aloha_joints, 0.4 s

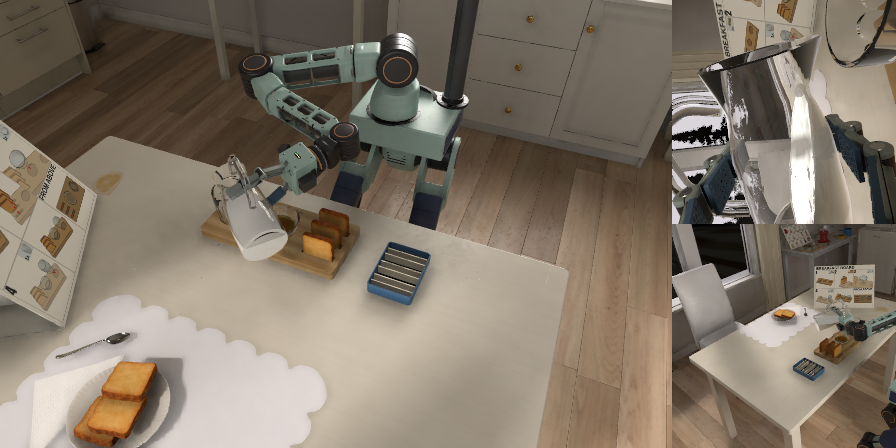R joints 70 95 81 139 -1 -99 171, 577 -149 907, 86 -49 -17, -25 -11 -96, 87. Torso joints 237. Base. Camera 1265 389 1646, -66 -30 -68, -41 91 -1
[1.230, 1.665, 1.406, 2.427, -0.013, -1.720, 2.984, 0.63, 0.237, 0.000, 0.000, 0.000]

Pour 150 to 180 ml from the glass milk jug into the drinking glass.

[1.254, 1.744, 1.440, 2.435, -0.059, -1.706, 2.938, 0.50, 0.239, 0.000, 0.000, 0.000]
